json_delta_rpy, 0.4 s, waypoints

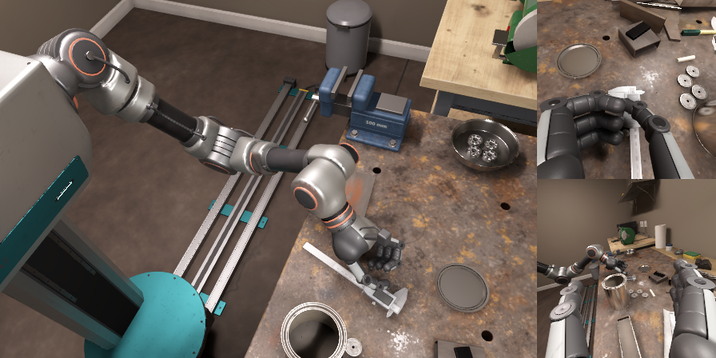R 642 -191 256, 22 97 -7, 97 -23 -10, 126, tips 0 -75 145, 23 74 147, 0 74 147, -23 74 147. L 701 196 49, 68 -26 -69, -36 -93 0, 0, tips 0 0 145, 23 -11 108, 0 -11 108, -23 -11 108. Camera 680 -129 813, -30 50 -81, 91 40 -9

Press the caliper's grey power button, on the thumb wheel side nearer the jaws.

{"right": {"position": {"x": 0.0, "y": -0.1, "z": 0.0}}, "left": {"position": {"x": 8.4, "y": -2.6, "z": -15.4}, "rotation": {"roll": 0.0, "pitch": -0.2, "yaw": 0.1}, "thumb": {"thumb_x": 0.0, "thumb_y": -0.5, "thumb_z": -0.8}, "index": {"index_x": 0.0, "index_y": -0.1, "index_z": 0.7}, "middle": {"middle_x": 0.0, "middle_y": -0.5, "middle_z": 0.4}, "ring": {"ring_x": 0.0, "ring_y": -0.2, "ring_z": 0.7}}}
